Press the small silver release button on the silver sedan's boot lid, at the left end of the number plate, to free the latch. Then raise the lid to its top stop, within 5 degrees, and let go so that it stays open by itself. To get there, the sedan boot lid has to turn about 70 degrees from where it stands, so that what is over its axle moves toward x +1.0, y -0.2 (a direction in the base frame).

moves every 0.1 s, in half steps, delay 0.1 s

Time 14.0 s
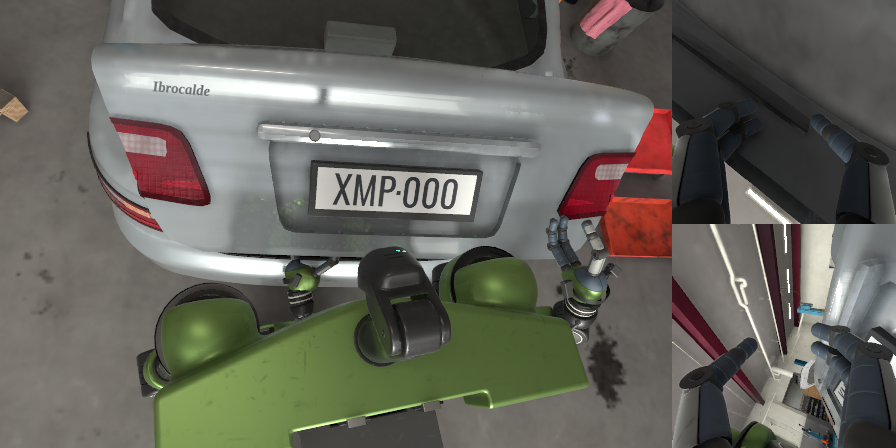C569 R640675317466461586499591541059t500461645i512538646m488538647e603777278 L526741329533444576414515549057t500539645i512462646m488468646e442771248

L506386513536500488500m500464495
L506388513536500488500m500463495
L504388515536500486500m500461497
L502386516536500486500m500460498
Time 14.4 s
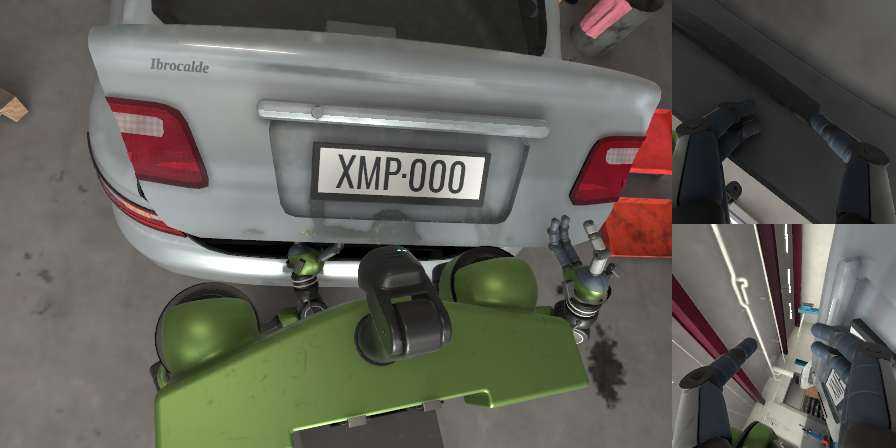C569 R641675317467461586499591541059t500461645i512538646m488538647e603777278 L527726334530429564414508550056t500539645i512462646m488469643e451774246

L502386520538500487500m500458498
L501384522538502487500m500456498
L499384524540502487500m500455498
R500498484 L499384524538502488500m500455498
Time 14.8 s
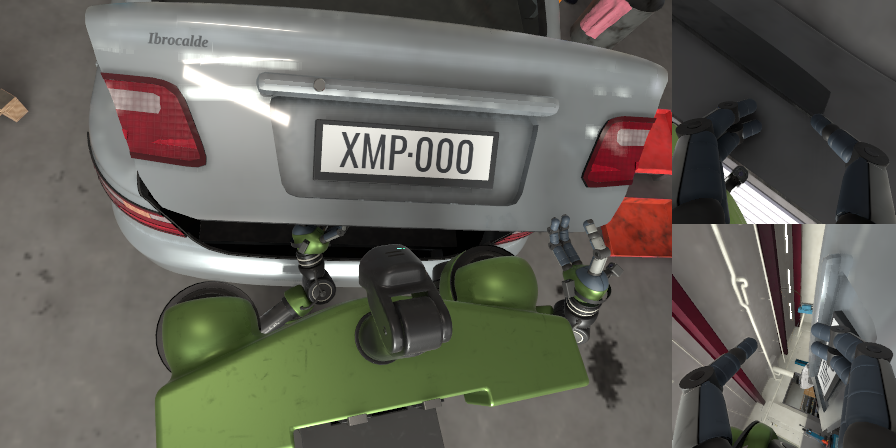C569 R640675318467461586499591541059t500461645i512538646m488538647e603777278 L527711341526416548413501550057t500539645i512462646m488468643e464777249

L499388524536502488500m500455498
L500398520531502490500
L500412516526504489500m500458498
L501428512517504490500m500465498
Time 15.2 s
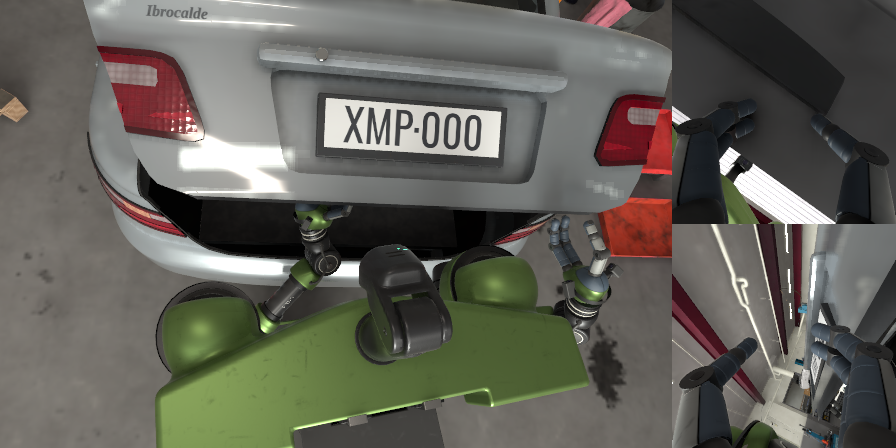C569 R641675317467461586499591541059t500461645i512538646m488538647e603777278 L527698346524408530413494550065t500539645i512462646m488451644e475779258

L501446510m500476498
L499464508501502492500m500491500
Lt500496500i500503500m500498501
R496498498 L498480502t500482497i500514498m500525506
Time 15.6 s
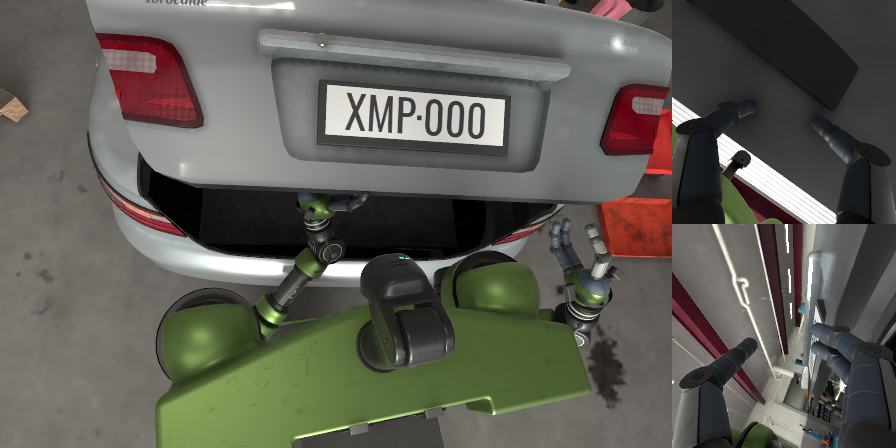C569 R641675316467461586499591541059t500461645i512538646m488538647e602777278 L527693347521406526414495551078t500539644i512463646m488425642e479779262

Lt500469492i500524495m500541506
Lt500465489i500525494m500549505
Lt500480493i500514496m500550503
Lt500526507i500479504m500539503
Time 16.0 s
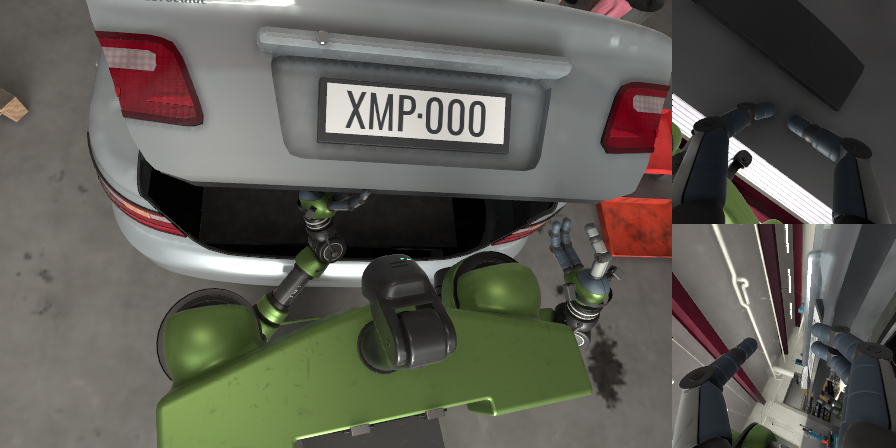C569 R641675316467460586498591541059t500461645i512538646m488538647e602778279 L529692346524406524414491551029t500506635i512487641m488434644e479779262

L487492508t500533510m500540500
R488496501 Lm500540499
R486496502 Lt500514502m500543498
R488496501 Li500497500m500540497
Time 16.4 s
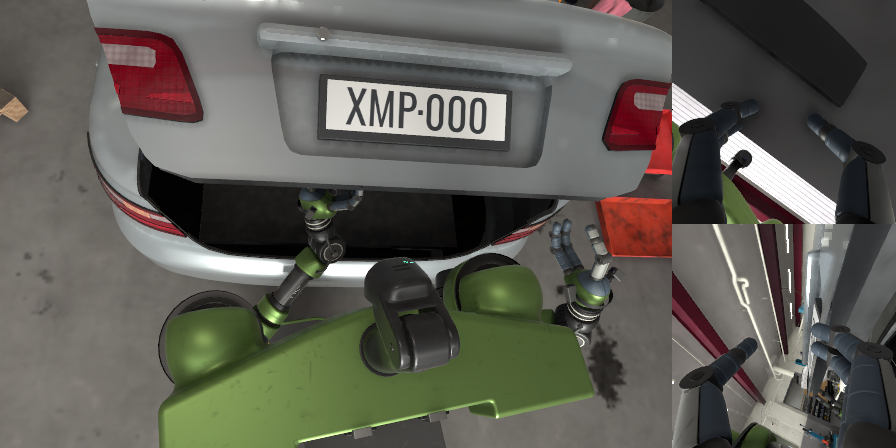C569 R640675316466461586499591541059t500461645i512538646m488538647e602778279 L528692346523406524414492551061t500538645i512463647m488457645e479779262

Lt500501500m500531496
L496490500
Lm500507500
Lm500498503
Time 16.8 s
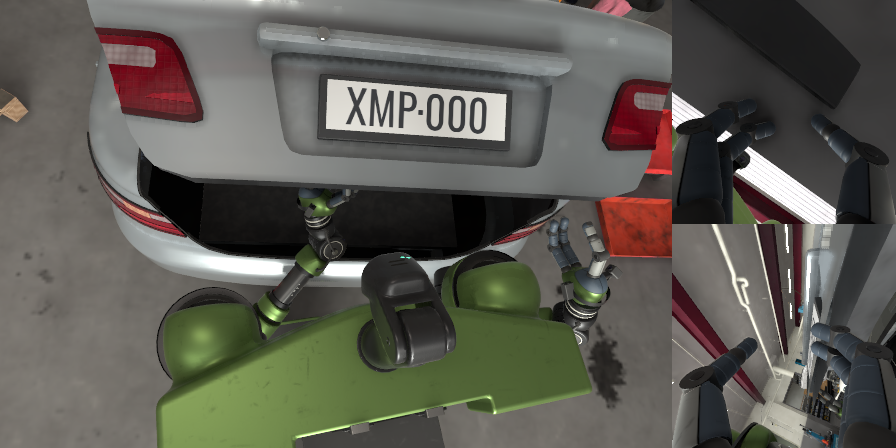C569 R640675316467461586499591541059t500461645i512538646m488538647e602778279 L527691347521406525414494551048t500539645i512462647m488486641e480779263

R497498496 Lm500491505
Lm500486506
Lm500481506
Lm500477506
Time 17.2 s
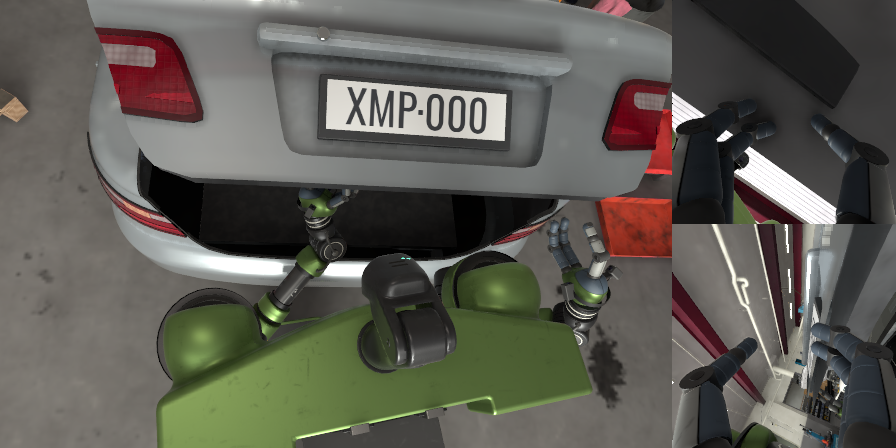C569 R639675316466461586499591541059t500461645i512538646m488538647e602778279 L527692347521406526414495551050t500539645i512462647m488483642e479779263

Lm500474506
Lm500471505
Rt500495500i500505500m500505500 L505496493t500502500i500498500m500467504
Rt500486500i500514500m500513500 L504508482498500502500t500510500i500489500m500456501
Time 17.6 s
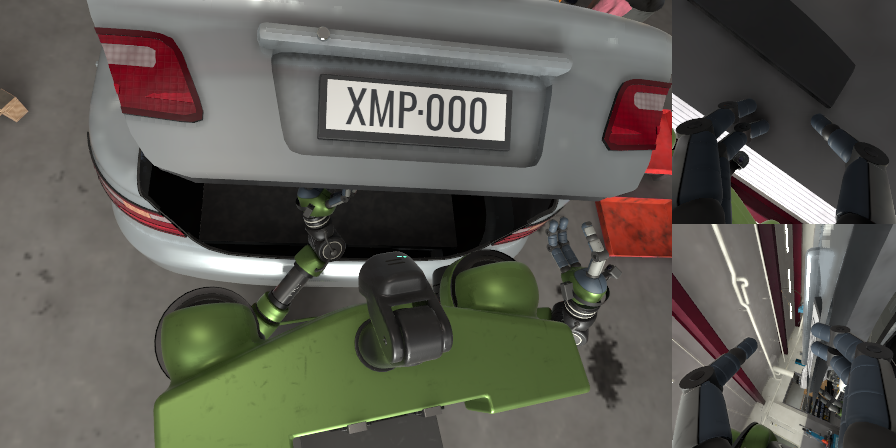C569 R639675316466461586499591541061t500460645i512538646m488539647e602778279 L526692348521406526414495551056t500539645i512462647m488472645e479779263

Rt500479500i500521500m500521500 L504528470494500501500t500519500i500481500m500447496
Rt500475500i500523501m500526500 L502552452490500501500t500525500i500475500m500448490
Rt500478501i500521501m500521501 L499580441484500502500t500526500i500473500m500472494
Rm500515499 L498596431481500504500t500515501i500482500m500498502
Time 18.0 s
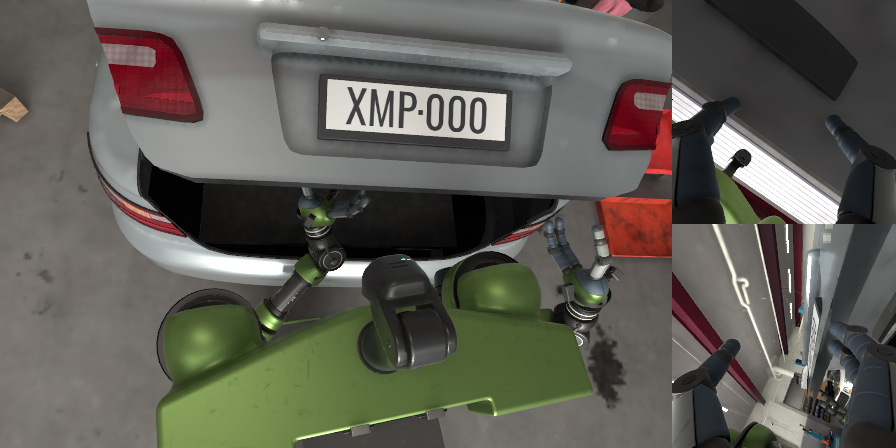C569 R640675315467460586498591541115t500433646i512564647m488566647e602778279 L528699341522407530414496551123t500565646i512436647m488414640e474779256

Rt500492499i500510499m500508499 L497602423479500504500t500510499i500490499m500511506
Rt500496499i500505499 L498604415479500504500m500512506
L499600411479500504500
Rt500499500 L499594411481500504500t500501500
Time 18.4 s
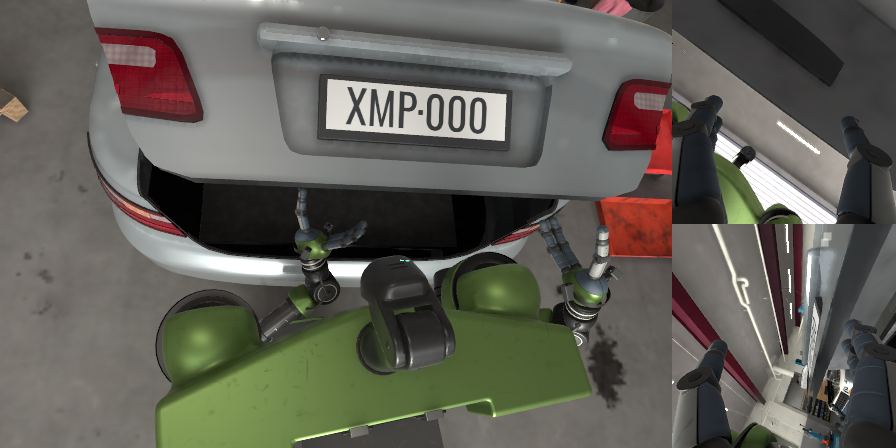C569 R640675316466461586499591541126t500425645i512574647m488573647e602778279 L528716328524412541414501551126t500575645i512426647m488424646e459776248

L500580419485500504500
L499554445492500503500m500501500
hold
L499508492
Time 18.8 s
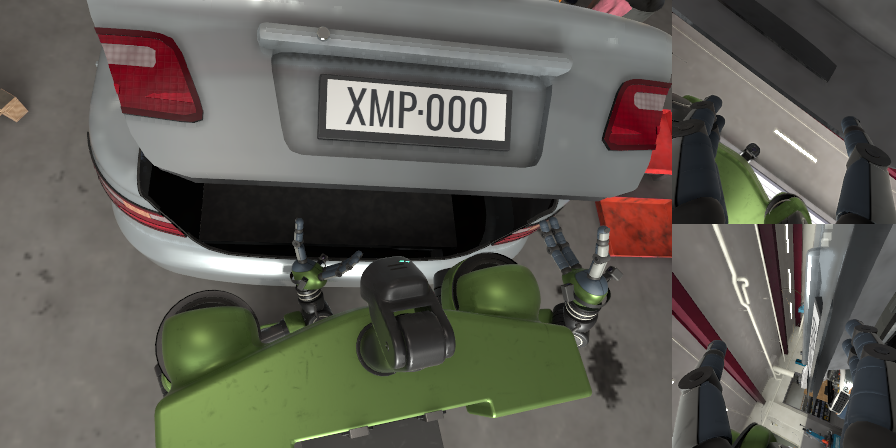C569 R640674316466461586499591541126t500425646i512574647m488574647e602778279 L528727318525415547414503551126t500575645i512426646m488426646e450774248

hold
hold
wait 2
R498498498
R502498498 L498498498
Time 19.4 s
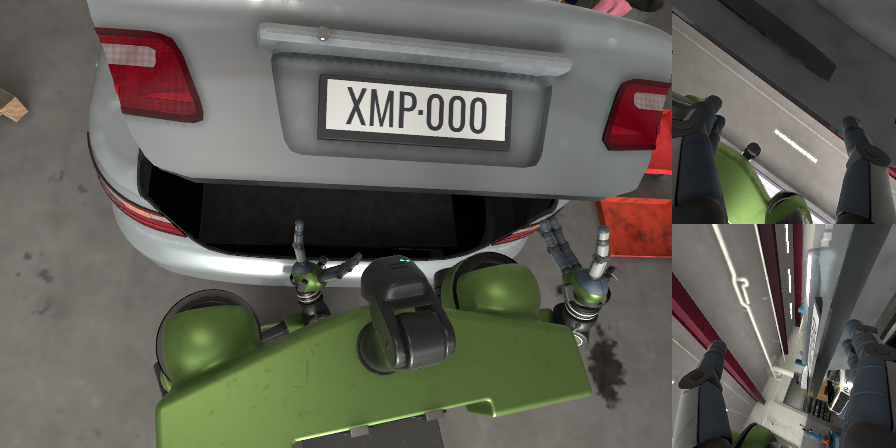C569 R640675316467461586499591541126t500425646i512574647m488574647e602778279 L528727318525415547414503551126t500575645i512426646m488426646e450774248

R502500498
R502500498 L498498498
hold
hold
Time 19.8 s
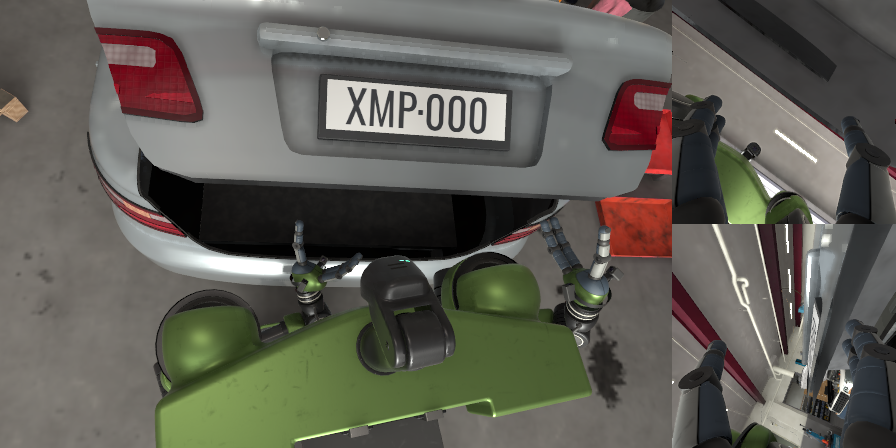C569 R640675316467461586499591541126t500425646i512574647m488574647e602778279 L528727318525415547414503551126t500575645i512426646m488426646e450774248

hold
L498500498
hold
hold
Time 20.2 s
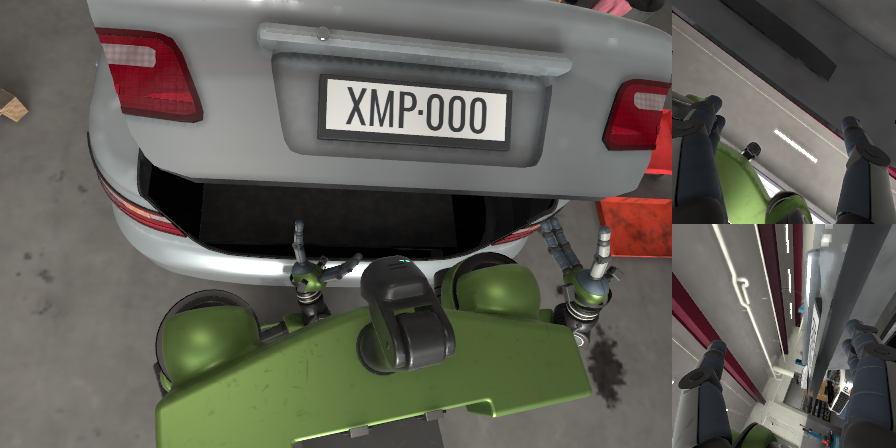C569 R640675316467461586499591541126t500425646i512574647m488574647e602778279 L528727318525415547414503551126t500575645i512426646m488426646e450774248

hold
hold
hold
hold
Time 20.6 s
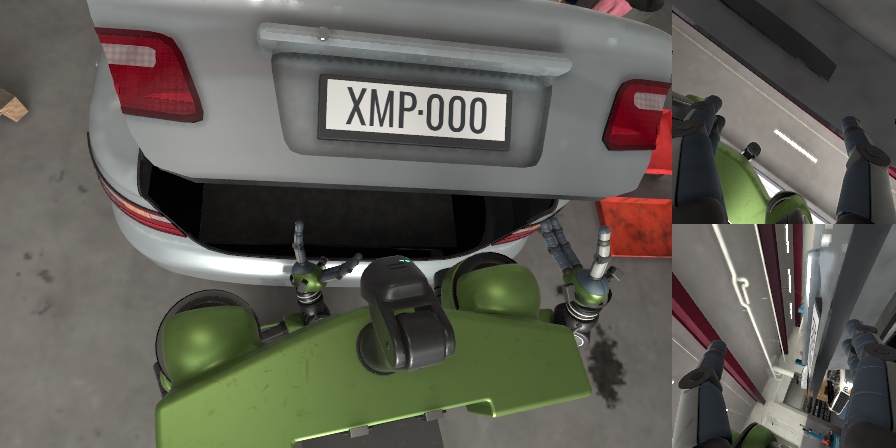C569 R640675316467461586499591541126t500425646i512574647m488574647e602778279 L528727318525415547414503551126t500575645i512426646m488426646e450774248

done
